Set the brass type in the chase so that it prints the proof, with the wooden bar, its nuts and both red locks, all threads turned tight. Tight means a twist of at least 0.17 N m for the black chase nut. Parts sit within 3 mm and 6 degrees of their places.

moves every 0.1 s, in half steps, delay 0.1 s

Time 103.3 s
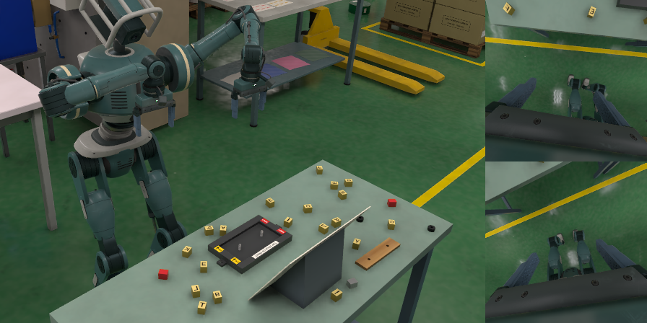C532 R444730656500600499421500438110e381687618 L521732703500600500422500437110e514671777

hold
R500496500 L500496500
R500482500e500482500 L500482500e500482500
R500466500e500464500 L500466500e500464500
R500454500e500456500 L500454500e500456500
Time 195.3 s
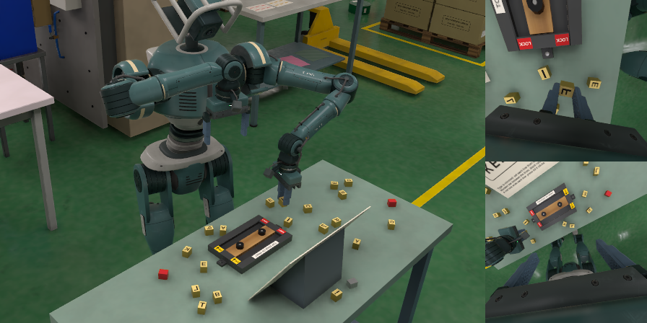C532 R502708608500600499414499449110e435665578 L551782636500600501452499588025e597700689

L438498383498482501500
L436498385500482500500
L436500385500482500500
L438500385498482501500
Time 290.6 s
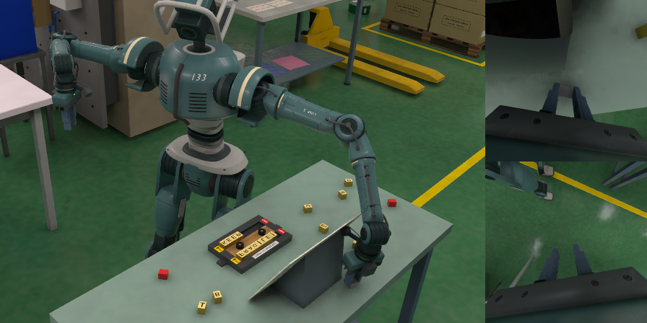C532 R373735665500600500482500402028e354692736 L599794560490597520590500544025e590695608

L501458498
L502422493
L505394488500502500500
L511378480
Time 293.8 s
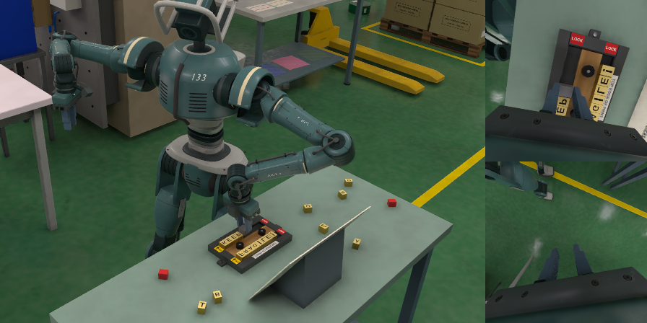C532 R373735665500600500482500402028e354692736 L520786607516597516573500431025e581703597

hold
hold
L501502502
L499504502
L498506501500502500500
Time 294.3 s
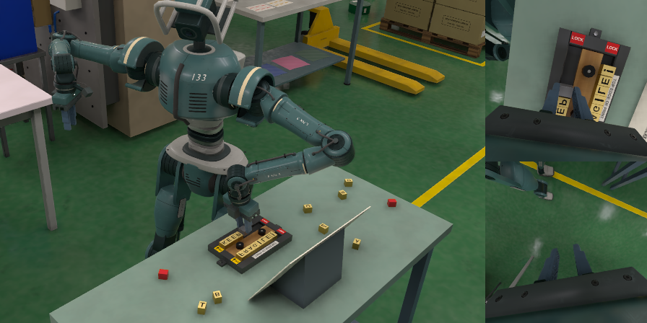C532 R373735665500600500482500402028e354692736 L520787607516597516573500431025e581703597

L498508499
L497508497
L499508496
L497510497
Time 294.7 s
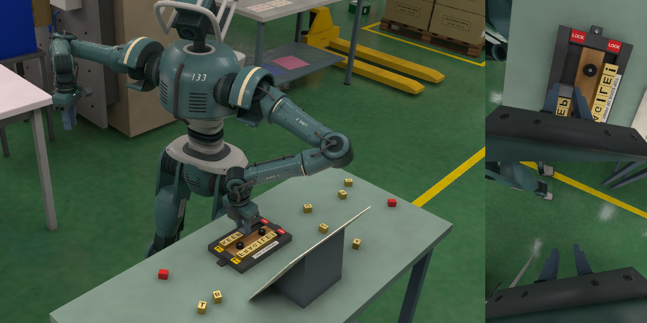C532 R373735665500600500482500402028e354692736 L520788606516597516572500431025e580704597

L497510497
L497506497
L498506499
hold
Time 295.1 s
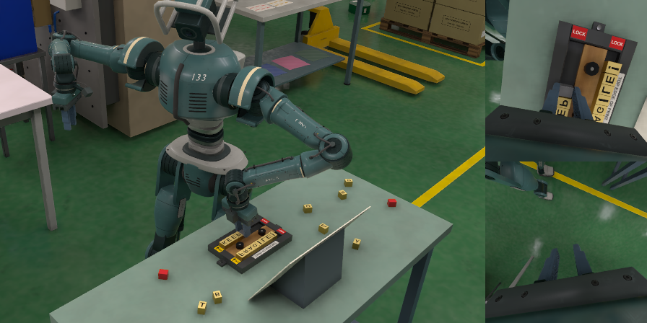C532 R373735665500600500482500402028e354692736 L519790606516597516572500431025e579705596

L500500500
hold
hold
hold
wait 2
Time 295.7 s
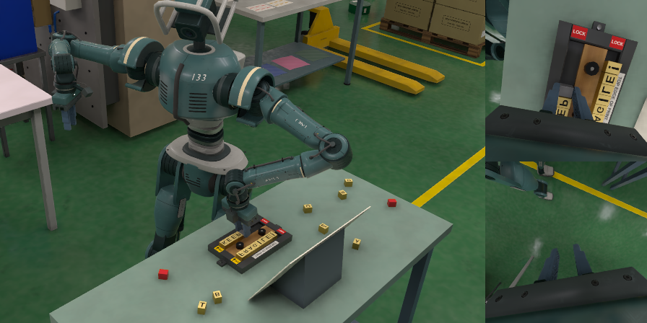C532 R373735665500600500482500402028e354692736 L519790606516597516572500431025e579705596

L500500500500500500510
L500500500500500500503
L500498500
L500484500
L500466500
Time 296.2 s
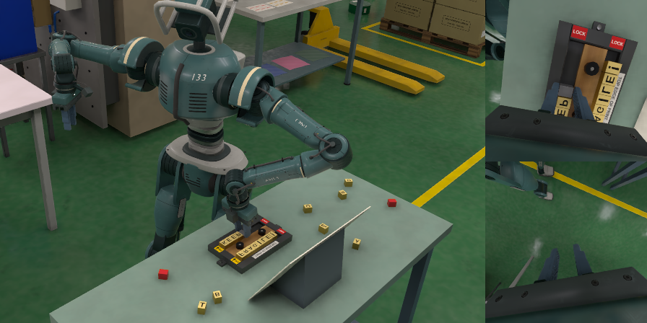C532 R373735665500600500482500402028e354692736 L519790606516597516572500431028e579705596

L500460500
L500464500
L500478500
hold
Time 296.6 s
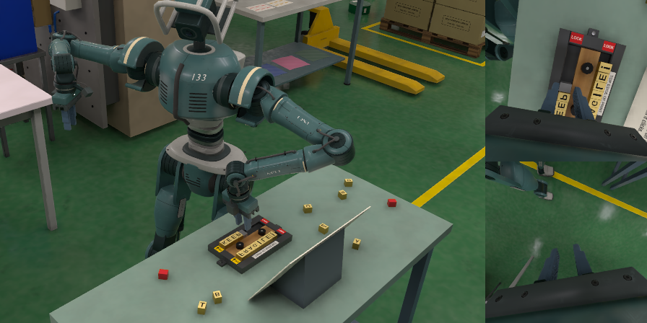C532 R373735665500600500482500402028e354692736 L519782606516597516572500431028e581702597

hold
hold
L500500500 B500500503
B500500512
B500500526
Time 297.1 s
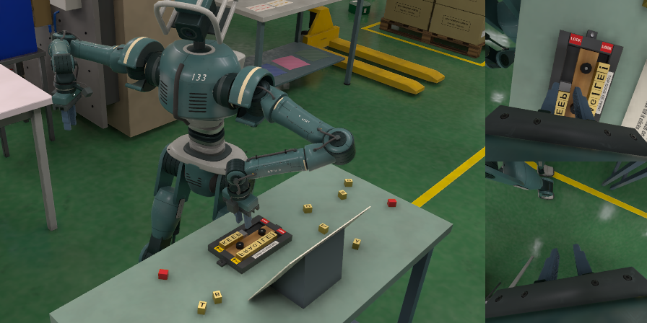C532 R373735665500600500482500402028e353692736 L520781606516597516572500431028e582702598

B500499540
B499499552
B499499561
B500499568
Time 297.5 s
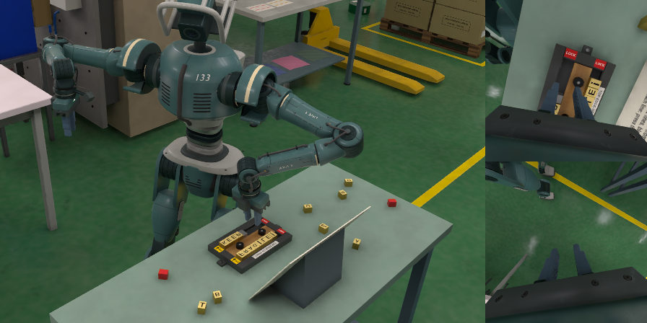C532 R376735653500600500493500400028e349692721 L529781611514597518580500440028e591702610

B500499571
B500499571
B499499569
B499500563
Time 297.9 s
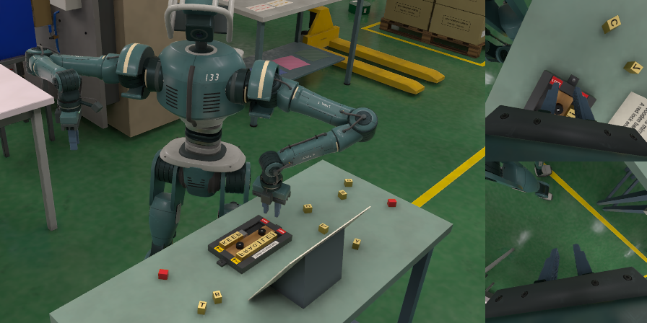C532 R386735632500600500515500401028e344692693 L544781623510597520591500458028e605702636

B500500554
B500499543
B500499530
B500500516
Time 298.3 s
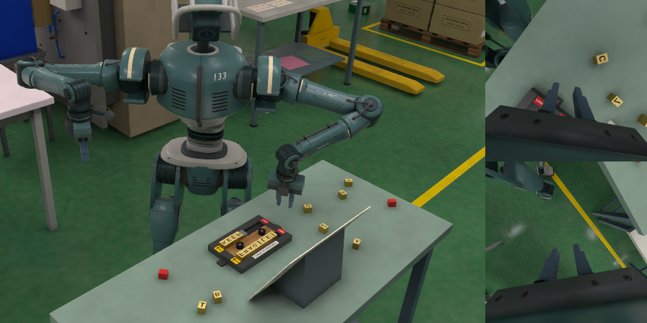C532 R397735617500600501531501405028e345692669 L554781635506597522597500474028e612702659

B500501508
B501501513
B503502526
B506503541
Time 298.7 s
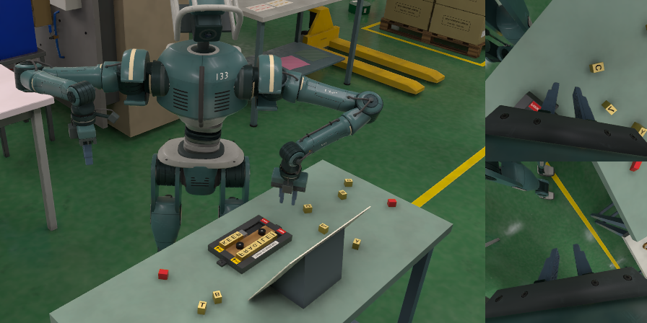C532 R400735613500600500536500407028e346692663 L556781639505597522598500479028e614702664

B507504553
B508505562
B508506567
B508506571
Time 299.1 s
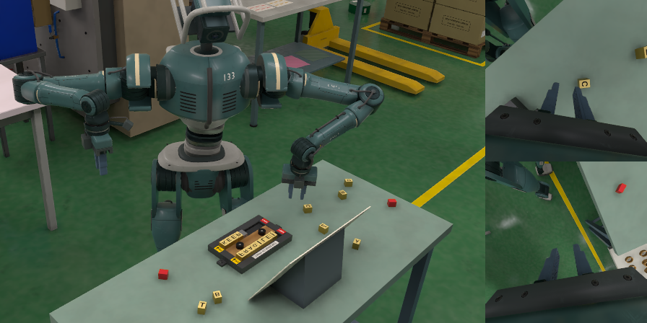C532 R415735599500600500550500413028e354692640 L565781648502597522600500494028e618702682

B508506572
B508505568
B508505561
B507504553
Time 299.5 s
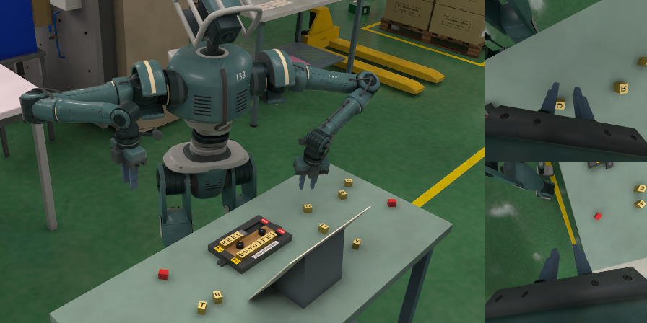C532 R439735584500600500567501426028e370692611 L574781664497597522599500516028e618702709

B505503541
B503502529
B502501514
hold
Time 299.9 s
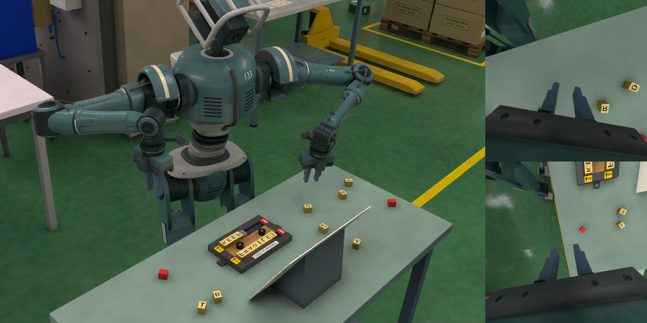C532 R455735577500600500576501436028e383692594 L578781674494597521596500529028e616702725

hold
hold
hold
hold
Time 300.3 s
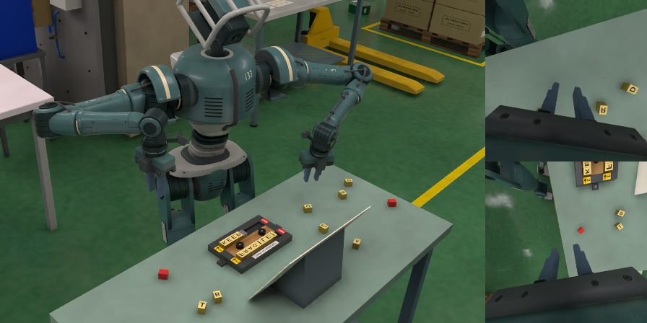C532 R455735576500600500577500436028e384692594 L578781675494597522596500529028e616702725

hold
L505500503499486496511
L514502506500470494500
L524504511501448489500
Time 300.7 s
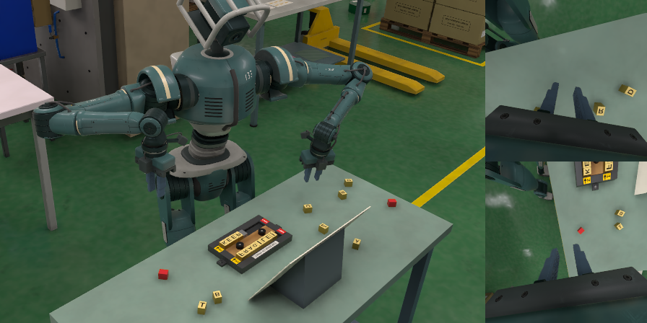C532 R455735576500600500577500436028e384692594 L579781675494598521593498536034e616702726

L534504517499426484500
L539504518499416482500
L541504519499410482500
L541506519499408484500
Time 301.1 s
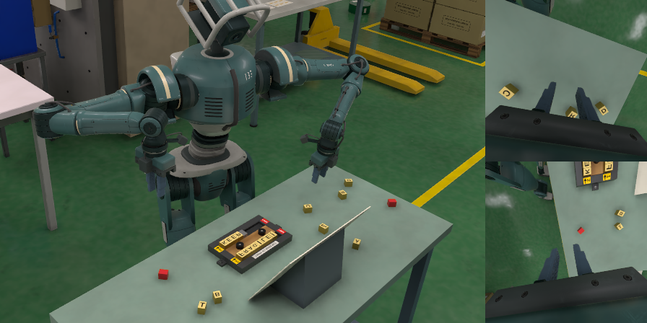C532 R455735576500600500577500436028e384692594 L587782679495598517559489580039e613698733

L542506521497406484500
L542504521497406484500
L541504519498406486500
L539506520497408489500
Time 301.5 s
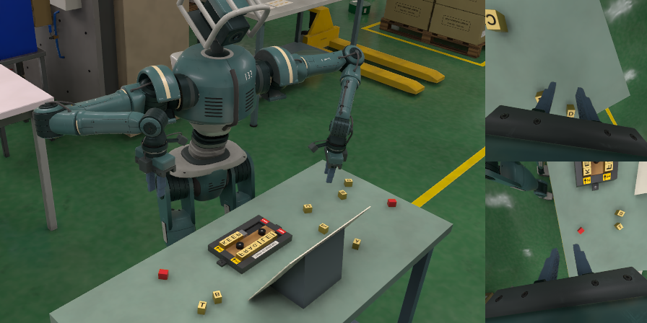C532 R455735576500600500577500436028e384692594 L596783683497599512490488599039e610692741

L542506521497406489500
L542504521495406491500e481488527
L541504519495406491500
L541504519496406493500
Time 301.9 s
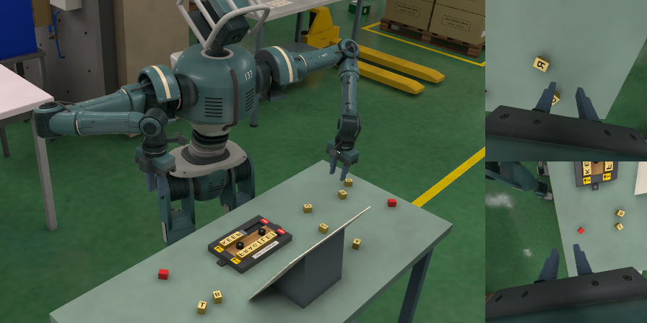C532 R455735576500600500577500436028e384692594 L605784688498600506426494568039e606688746

L541506519494408495500
L538504516494418495500
L532504515497428497500
L522502512498448499500
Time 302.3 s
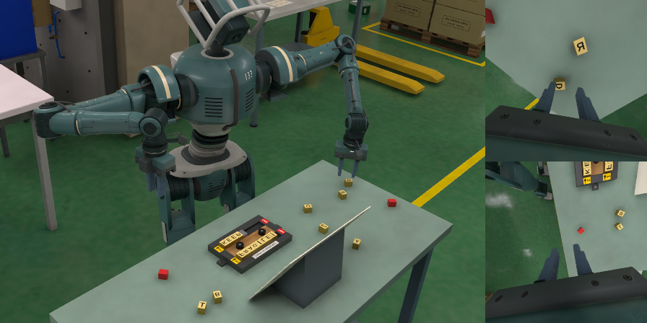C532 R455735576500600500577500436028e384692594 L614785692500600501400499508039e603686750

L512502507498470499500
L505500503498486499500
L502500501500494500500
hold
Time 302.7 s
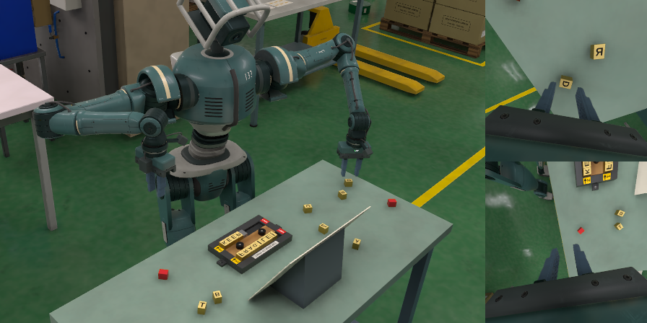C532 R455735576500600500577500436028e384692594 L616786693500600500401500486039e602685751

hold
hold
L500518500500502500500
L500536500500504500500
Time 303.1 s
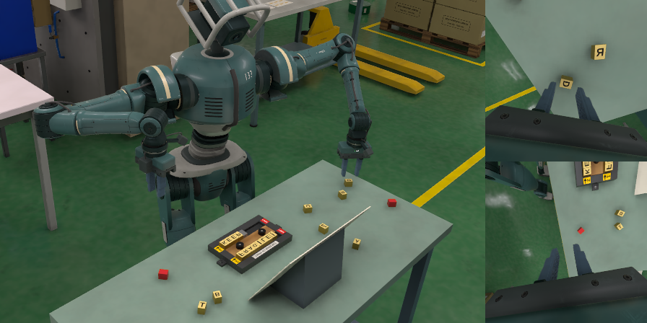C532 R455735576500600500577500436028e384692594 L617786693500600500401500486039e602685751

L500538500
L500532500500500500477
L500520500
hold
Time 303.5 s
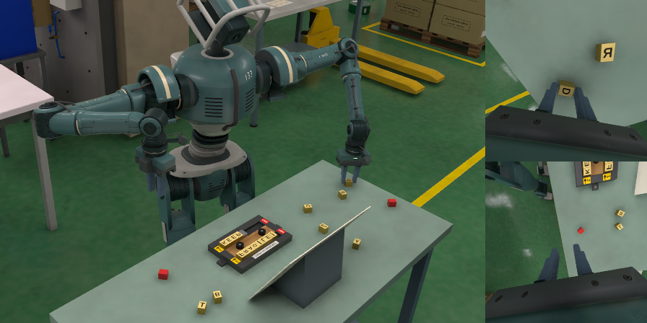C532 R455735576500600500577500436028e384692594 L617794693500600500401500487029e605687748

hold
L500498500
L500482500
L499462498
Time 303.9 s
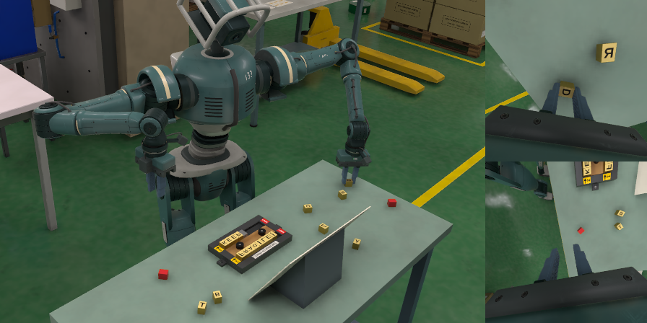C532 R455735576500600500577500436028e384692594 L617794693500600500401500487025e605688747

L491448492500502500500e479486527
L480442483500506500500
L457460463500512500500
L433482443500518500500
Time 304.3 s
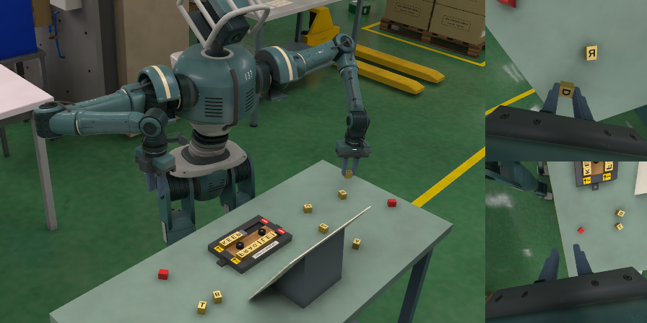C532 R455735576500600500577500436028e384692594 L614783690500600500400500490025e601685751

L417496425500524500500
L409500419500526500500
L404500416501526502500
L406500416501526502500
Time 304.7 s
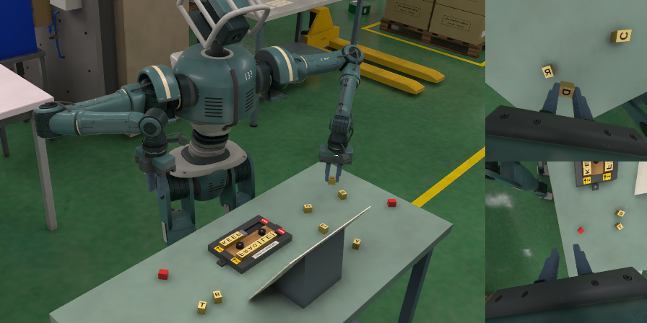C532 R455735576500600500577500436028e384692594 L595782674501600500400501508025e609692742

L406500416500526500500e541564379
L405500414498526501500e531558366
L406498416499526502500e515558362
L404500416501526502500e498560354
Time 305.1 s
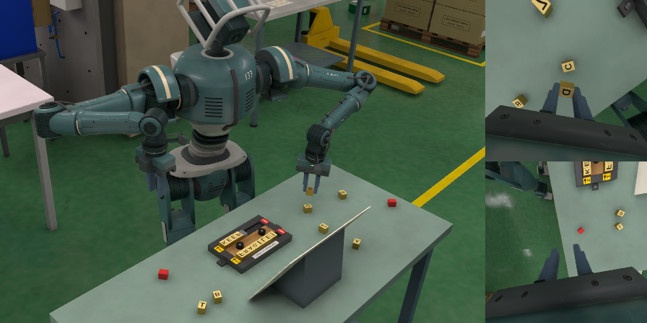C532 R455735576500600500577500436028e384692594 L574782654500600500404500528025e618705716

L404500416500526500500e482552349
L405500414498526501500
L403500414498526501500
L403498414498526501500
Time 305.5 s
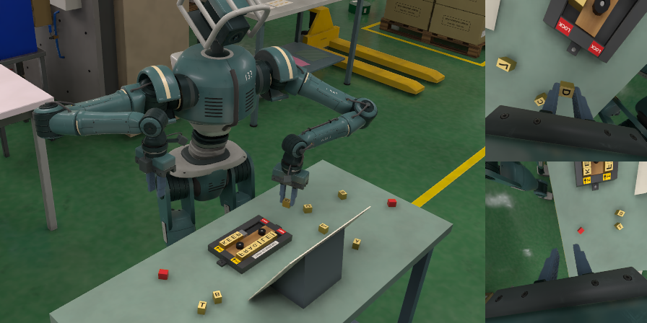C532 R455735576500600500577500436028e384692594 L553782636500600500411500546025e615717683

L403498414501526502500
L406498417501526502500
L417498427498522501500e429502411
L432500441498518501500
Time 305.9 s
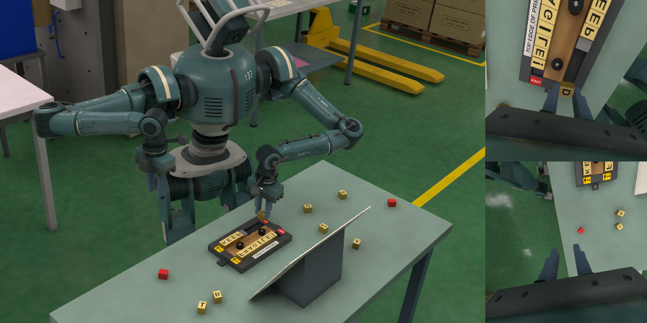C532 R455735576500600500577500436028e384692594 L532782617500600501422500563025e599723657

L457506463498512501500
L480512481498506501500
L492510494
L495504497
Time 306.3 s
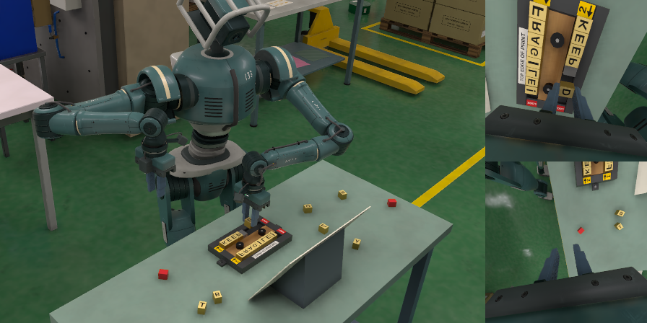C532 R455735576500600500577500436028e384692594 L524783610500600500427500568025e590723647

hold
hold
hold
L502502501500502500500
L501506502
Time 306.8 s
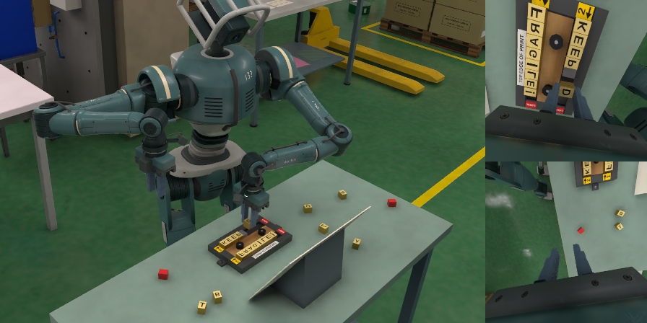C532 R455735576500600500577500436028e384692594 L523784610500600500427500568025e589723646

L498510501
L498510501
L500510500
L500510500
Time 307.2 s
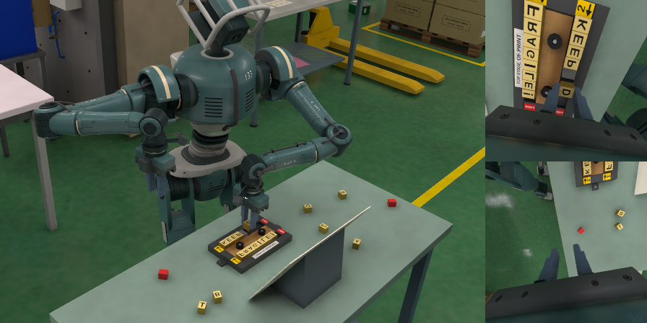C532 R455735576500600500577500436028e384692594 L523786610500600500428500569025e589724647

L500510500
L498510499
L497510497
L499508496
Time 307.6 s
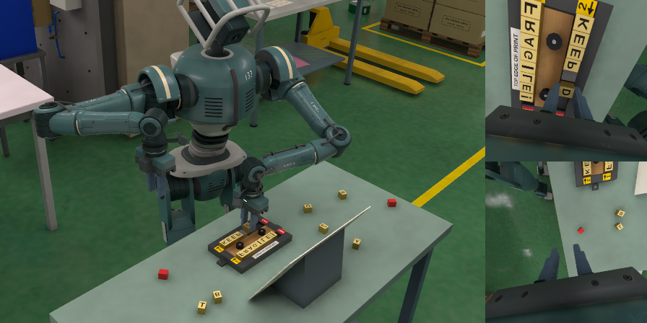C532 R455735576500600500577500436028e384692594 L523788610500600500428500569025e588725647

L499508496
L497508497
L497508497
L498506499
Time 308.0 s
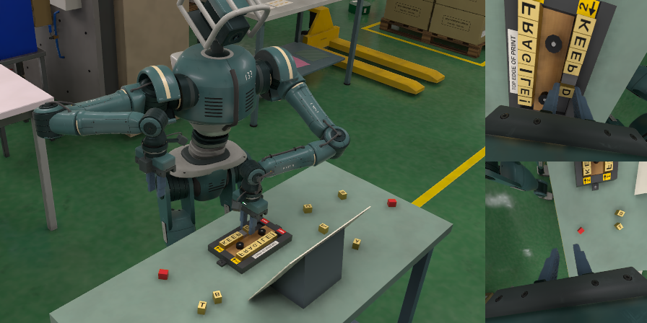C532 R455735576500600500577500436028e384692594 L523790609500600500428500569025e588726647

L499504498
hold
L500500500
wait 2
L500500500502500499510
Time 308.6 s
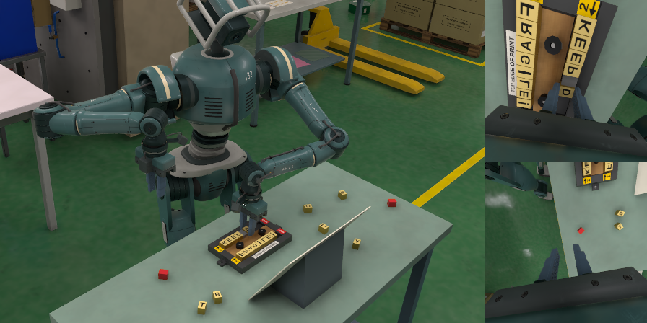C532 R455735576500600500577500436028e384692594 L522791609500600500428500569025e587727647

L500500500502500499503
L500492500500500500513
L502478501
L511468507
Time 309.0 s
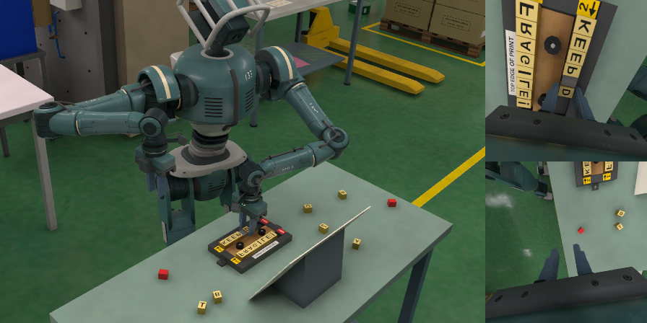C532 R455735576500600500577500436028e384692594 L522790609500600500428500569032e587726646

L527472519500502500500
L548484536500506500500
L575494555500508500500
L594500570500510500500e582474584
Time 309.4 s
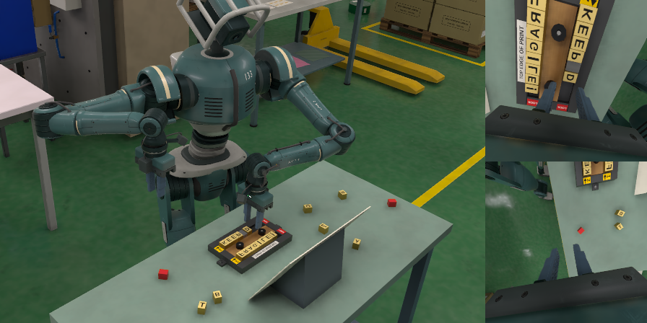C532 R455735576500600500577500436028e384692594 L528785613500600500429500571039e594723650

L602502576500512500500
L602500576500512500500
L603502580502512499500
L605502577502512499500
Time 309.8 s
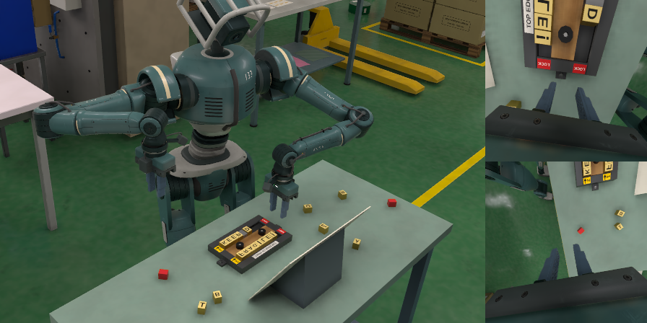C532 R455735576500600500577500436028e384692594 L550785629500600499435500576039e611717672

L605502577500512500500
L605500577500512500500
L605500577499512498500
L607502577499510498500
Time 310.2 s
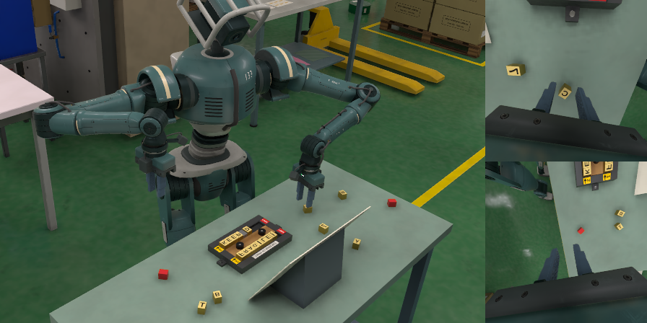C532 R455735576500600500577500436028e384692594 L573785646499600500443500582039e619708703

L604502575502510499500
L602502574502512499500
L590500565499512498500
L572500551499508498500
